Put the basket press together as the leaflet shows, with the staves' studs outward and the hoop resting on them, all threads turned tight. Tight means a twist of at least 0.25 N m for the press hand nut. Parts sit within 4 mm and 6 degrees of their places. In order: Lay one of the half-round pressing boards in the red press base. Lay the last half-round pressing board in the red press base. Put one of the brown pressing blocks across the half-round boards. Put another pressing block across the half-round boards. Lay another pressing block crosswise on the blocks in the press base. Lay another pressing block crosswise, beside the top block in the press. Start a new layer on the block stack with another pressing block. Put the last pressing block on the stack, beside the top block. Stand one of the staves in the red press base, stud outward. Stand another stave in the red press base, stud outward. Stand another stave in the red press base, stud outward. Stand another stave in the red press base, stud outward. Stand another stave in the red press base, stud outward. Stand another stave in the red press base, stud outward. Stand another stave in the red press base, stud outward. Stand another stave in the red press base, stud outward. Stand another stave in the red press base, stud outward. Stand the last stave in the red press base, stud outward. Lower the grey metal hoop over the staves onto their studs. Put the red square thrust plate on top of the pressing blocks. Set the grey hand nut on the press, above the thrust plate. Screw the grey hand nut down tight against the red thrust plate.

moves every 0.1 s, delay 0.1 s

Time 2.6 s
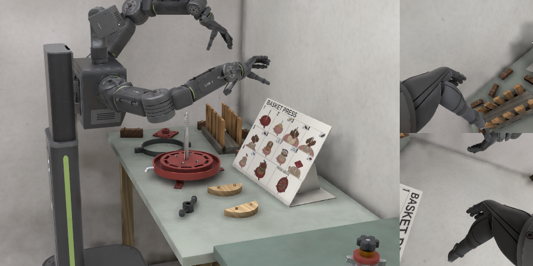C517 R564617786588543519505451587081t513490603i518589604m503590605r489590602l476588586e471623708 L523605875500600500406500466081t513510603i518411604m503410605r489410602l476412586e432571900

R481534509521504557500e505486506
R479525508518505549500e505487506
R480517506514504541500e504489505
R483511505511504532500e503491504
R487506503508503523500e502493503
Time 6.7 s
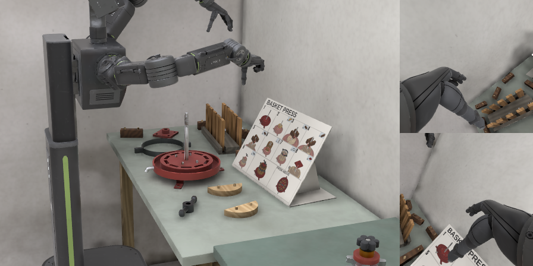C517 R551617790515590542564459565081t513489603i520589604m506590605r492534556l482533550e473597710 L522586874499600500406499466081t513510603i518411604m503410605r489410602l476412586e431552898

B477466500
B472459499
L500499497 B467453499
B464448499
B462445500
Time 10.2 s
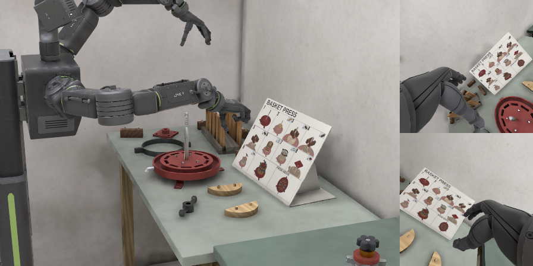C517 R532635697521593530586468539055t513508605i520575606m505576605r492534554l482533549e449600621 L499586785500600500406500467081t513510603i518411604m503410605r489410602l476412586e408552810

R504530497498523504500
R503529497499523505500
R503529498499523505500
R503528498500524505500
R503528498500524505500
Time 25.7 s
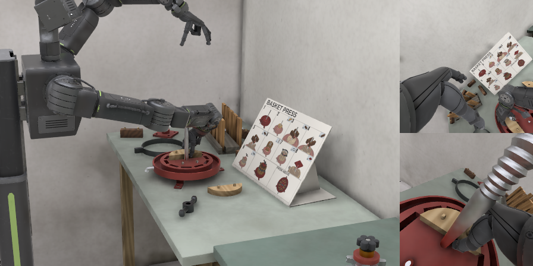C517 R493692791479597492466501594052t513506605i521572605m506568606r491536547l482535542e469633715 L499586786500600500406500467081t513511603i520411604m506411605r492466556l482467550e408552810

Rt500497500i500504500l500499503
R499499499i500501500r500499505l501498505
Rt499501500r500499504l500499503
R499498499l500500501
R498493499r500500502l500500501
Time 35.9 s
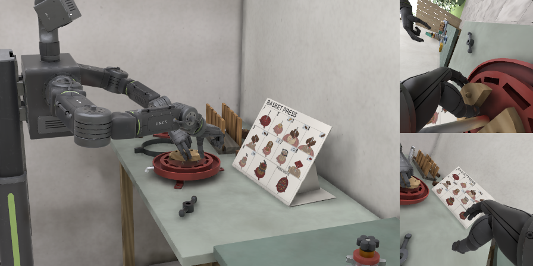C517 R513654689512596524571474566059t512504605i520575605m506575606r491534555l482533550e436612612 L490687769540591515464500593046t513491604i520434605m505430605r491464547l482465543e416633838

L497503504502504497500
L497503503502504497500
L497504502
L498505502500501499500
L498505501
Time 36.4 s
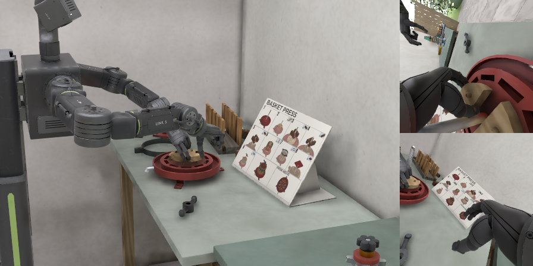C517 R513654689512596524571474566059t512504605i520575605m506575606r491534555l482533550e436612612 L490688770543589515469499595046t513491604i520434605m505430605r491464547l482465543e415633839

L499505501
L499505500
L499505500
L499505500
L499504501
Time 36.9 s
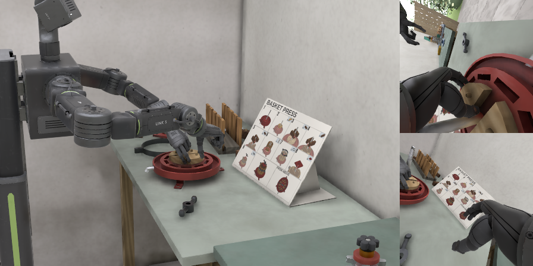C517 R513654689512596524571474566059t512504605i520575605m506575606r491534555l482533550e436612612 L489691770544589515469499595046t513491604i520434605m505430605r491464547l482465543e415634838

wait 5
L499500500
hold
hold
Lt500487499i499506499m501506499
Lt501500500i500499500m500500501
Lt500501500m500499500
Lt500501500i500498500m500498500
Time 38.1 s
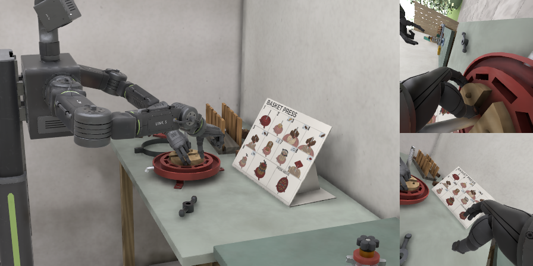C517 R513654689512596524571474566059t512504605i520575605m506575606r491534555l482533550e436612612 L490692770544589515469499595049t513493604i520433605m505429606r491464547l482465543e415635838

Lt500501500i500498500m500498500
L499500501t500502500i500497500m500497500
Lt500505500i500494500m500496500r500500502l500501503
Lt500503500m500498500r500501503
Lt500501500r500502506l501502503
Ll501501504
L499496500t500499500r500500503
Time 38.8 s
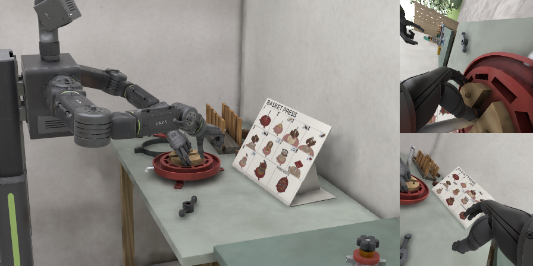C517 R513654689512596524571474566059t512504605i520575605m506575606r491534555l482533550e436612612 L490692770544589515469499595059t513497604i520426605m505425606r492465551l482466546e415635838

L499491500r500500502
L499481500r500500502l500500502
L498469501
L498457501500499500500
L498445501500497501500e503470507
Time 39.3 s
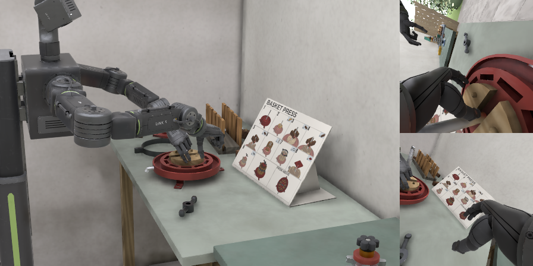C517 R513654689512596524571474566059t512504605i520575605m506575606r491534555l482533550e436612612 L490687770544589515469499595059t513496604i520426605m505425606r492466555l482467550e415633839

L498438501499493502500
L498433503499487503500
L495433508498482504500
L492435513497479505500
L489441519497478505500
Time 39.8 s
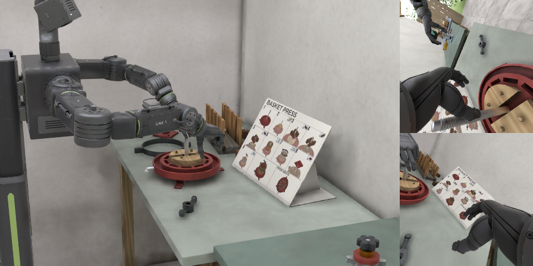C517 R513654689512596524571474566059t512504605i520575605m506575606r491534555l482533550e436612612 L489663771539590519457499590059t513496604i520426605m505425606r492466555l482467550e416620841

L486447525496477505500
L483455531496477505500e483474512
L480463535496477505500
L479471538496477505500
L478477540495477504500
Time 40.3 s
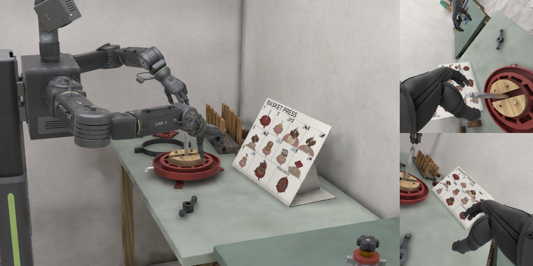C517 R513654689512596524571474566059t512504605i520575605m506575606r491534555l482533550e436612612 L483642781526593525431500572059t513496604i520426605m505425606r492466555l482467550e410610846

L477484541495477504500
L477489543495476504500e465489517
L476494542495477504500e464487515
L477497542495477503500
L477500541494477502500
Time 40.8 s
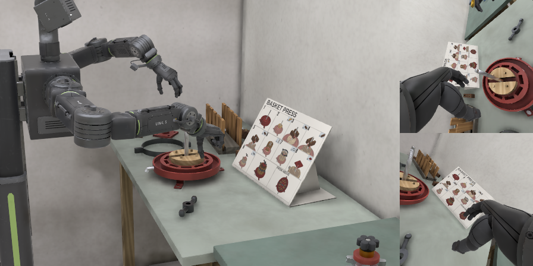C517 R513654689512596524571474566059t512504605i520575605m506575606r491534555l482533550e436612612 L473635798512596524411500546059t513496604i520426605m505425606r492466555l482467550e397605853

L478502541494477502500
L478504540494477502500
L478505539494477502500
L478506539494477501500
L478508539494477500500
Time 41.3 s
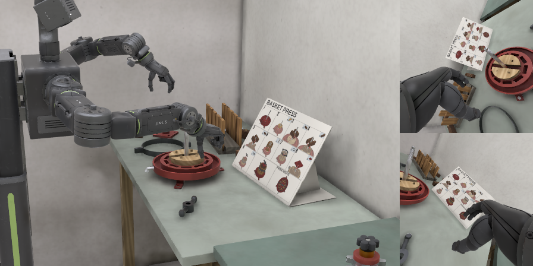C517 R513654689512596524571474566059t512504605i520575605m506575606r491534555l482533550e436612612 L464636815503598517401500514059t513496604i520426605m505425606r492466555l482467550e382606857

L481507532496481500500
L488505520498488500500
L494502508
hold
hold
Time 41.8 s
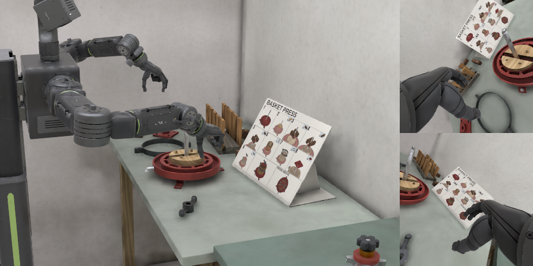C517 R512654689513596524571474566059t512504605i520575605m506575606r491534555l482533550e436612613 L458639826499599512400500491059t513496604i520426605m505425606r492466555l482467550e371608858

hold
hold
hold
L493503512498492500500
L486507524496485499500
L480511534494479499500
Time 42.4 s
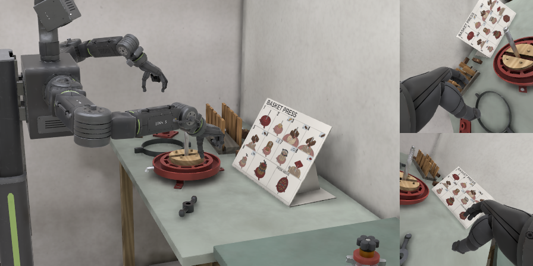C517 R513654689512596524571474566059t512504605i520575605m506575606r491534555l482533550e436612612 L457639827498599511401500487059t513496604i520426605m505425606r492466555l482467550e371608858

L478512538494477498500
L478513538494477498500
L478514537494477498500
L478515537494477498500
L478516537495477497500
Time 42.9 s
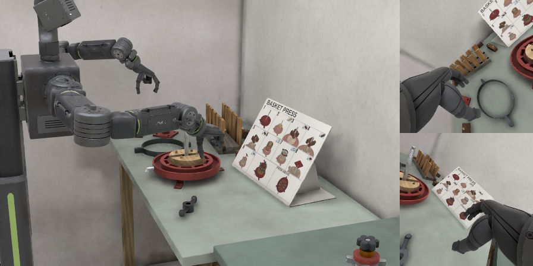C517 R513654689512596524571474566059t512504605i520575605m506575606r491534555l482533550e436612613 L448645842499600501410500456059t513496604i520426605m505425606r492466555l482467550e358610858

L478517537495477496500
L478518537496477496500
L477519537496477496500
L477521538496477496500
L477522538496477496500e480502494
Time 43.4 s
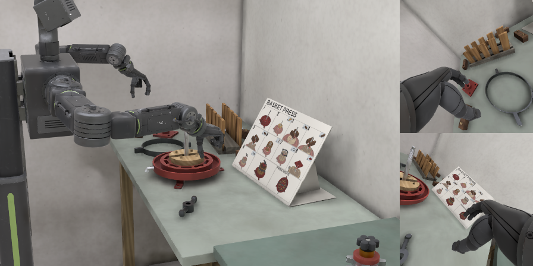C517 R512654689512596524571474566059t512504605i520575605m506575606r491534555l482533550e436612613 L440652857505600495429500429059t513496604i520426605m505425606r492466555l482467550e346610855

L477523537496477495500e482502495
L477524538497477495500e484503495
L476526538498477495500e486501495
L476530539498477495500e489501496
L476533538498477494500e493501497
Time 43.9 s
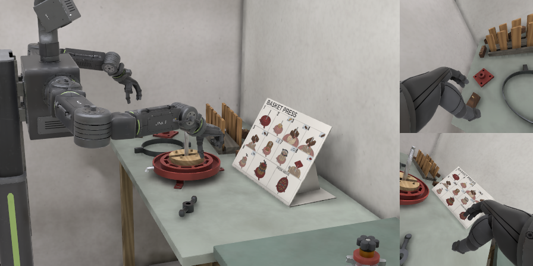C517 R513654689513596524571474566059t512504605i520575605m506575606r491534555l482533550e436612613 L431663873514599493456500410059t513496604i520426605m505425606r492466555l482467550e338611852

Re500500500 L476537538498477494500e496502498
L476541537499477494500
L479544532499479495500
L483545526500481495500
L488541518500485496500
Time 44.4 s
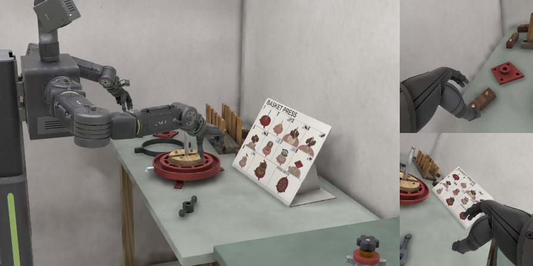C517 R512654689513596524571474566059t512504605i520575605m506575606r491534555l482533550e436612613 L422679888524597496486500401059t513496604i520426605m505425606r492466555l482467550e337612852

L493534510501489497500
L496525504
L498516501500497499500
L498509500
hold
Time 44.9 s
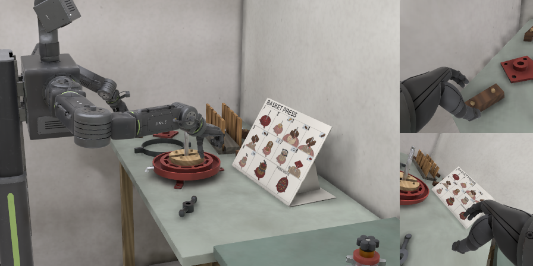C517 R513654689512596524571474566059t512504605i520575605m506575606r491534555l482533550e436612613 L419691892528596500499500400059t513496604i520426605m505425606r492466555l482467550e342613853

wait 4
L500499499
L501499499
hold
L500499499
hold
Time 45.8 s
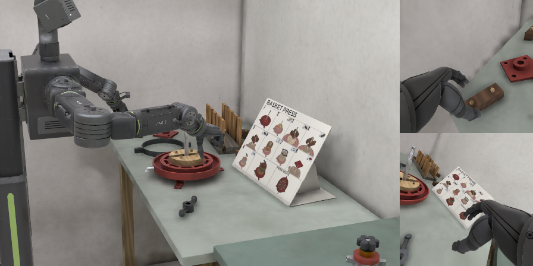C517 R513654689513596524571474566059t512504605i520575605m506575606r491534555l482533550e436612613 L420692892528596500499500400059t513496604i520426605m505425606r492466555l482467550e342614854

hold
L499503500t500495500i500506500m500505499
L498508500
L498514500501499500500t500495500i500506500m500505500
L497519500t500496500i500504500m500505500
L497523500t500496500m500505500
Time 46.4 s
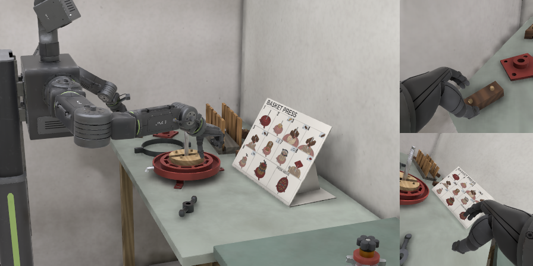C517 R513654689513596524571474566059t512504605i520575605m506575606r491534555l482533550e436612613 L419695892528596500500500400047t513491605i520432605m505431605r492466555l482467550e343614854

L498523500t500498500m500501500
L499520500t500491499i500505500m500503499r500500499l500500499
L499514500t500499500i500501500m500501500r500501500l501500500
Lt500491499i500504500m500505500r500500499l500500499
L499503499t500502500i500498500m500499500r500500501l500500501
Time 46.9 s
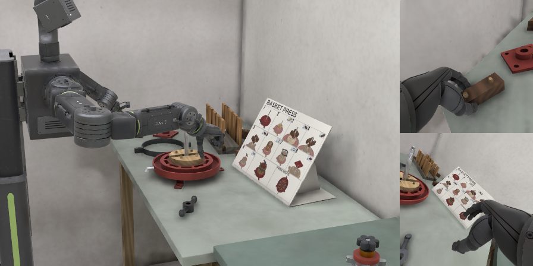C517 R513654689513596524571474566059t512504605i520575605m506575606r491534555l482533550e436612613 L419703892528596501500501400037t513485604i520436605m505435605r492466555l482467550e347616855

Lm500499500
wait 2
Ll500500499
Lt500495500i500505500m500504500
hold
Lm500504500
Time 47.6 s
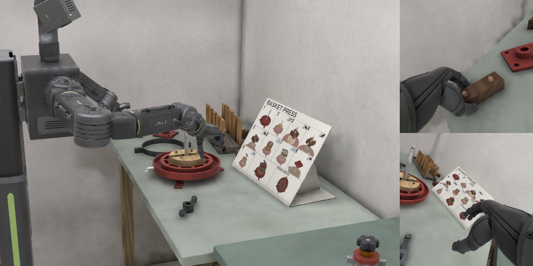C517 R513654689513596524571474566059t512504605i520575605m506575606r491534555l482533550e436612613 L419704892528596501500501400037t513485604i520436605m505436605r492466556l482467550e348616855

Lt500496500i500504500m500504500
Li500504500m500504500
Lt500497500i500504500m500504500
Lt500501500i500499500m500502500
Lt500492498i500503499m500502499r500500499
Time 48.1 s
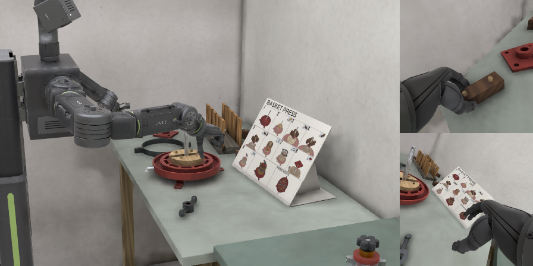C517 R513654689513596524571474566059t512504605i520575605m506575606r491534555l482533550e436612613 L419704892528596501500501400026t513481604i520442605m505442605r492466556l482467550e348616855

Lt501483495i499508498m500506497r500500497l501500498
Lt502476492i499511497m500510496
L499496500t502478493r500500497l501500498
L499491500i499511497l501500498
L500481498500502500500m499511496r500500498
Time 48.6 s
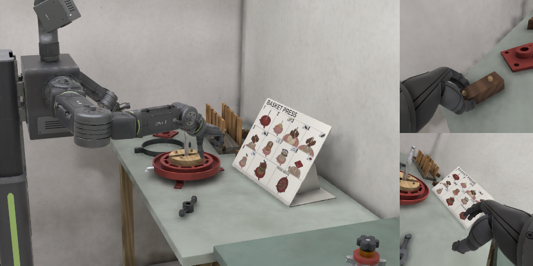C517 R513654689512596524571474566059t512504605i520575605m506575606r491534555l482533550e436612613 L419703892528596501500501400023t513478604i520443605m505442604r492466553l482467548e348616855

L502471495500504500500r500500498l500500498
L507461487500507500500
L513455476500510500500m500510497r500500498l500500498
L520455464500513500500
L525459454500515500500
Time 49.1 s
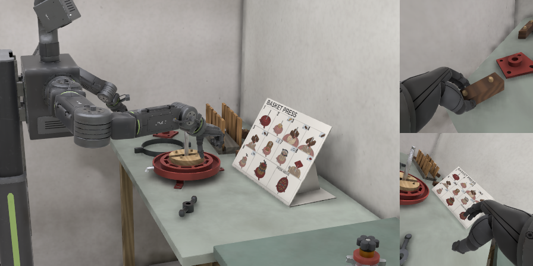C517 R512654689513596524571474566059t512504605i520575605m506575606r491534555l482533550e436612613 L421692889527596499494501400023t512478604i520443605m505443604r492467550l482467545e342613854

L528465448500517500500t503478493r500499498l500499499
L531471444500518500500
L532476442499519500500
L533479441499520499500
L533482440499521499500
